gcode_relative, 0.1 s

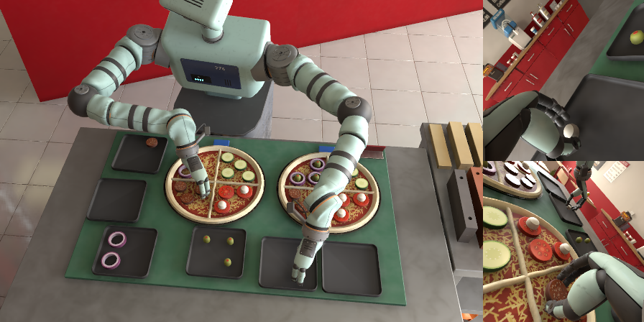R 512 67 35, 0 0 -100, 79 62 0, 32, tips 12 16 104, 18 61 106, 4 61 106. L 713 387 35, 0 0 -100, -99 12 0, 28, tips 13 -19 104, 18 -60 105, 3 -60 105. Base. Camera 1321 387 1140, -64 -16 -75, -23 97 -1

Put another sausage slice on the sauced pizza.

T1 G91 G1 X0.4 Y-0.6 Z3.1 A0.0 B0.0 C0.0 S34.7
T1 M100 (thumb) 0.0 1.0 0.0
T1 M100 (middle) 0.0 -1.0 0.0
T2 G91 G1 X0.1 Y-0.1 Z-0.8 A0.0 B0.0 C0.0 S19.8
T2 M100 (index) 0.2 2.9 0.3
T2 M100 (middle) 0.0 1.6 0.1
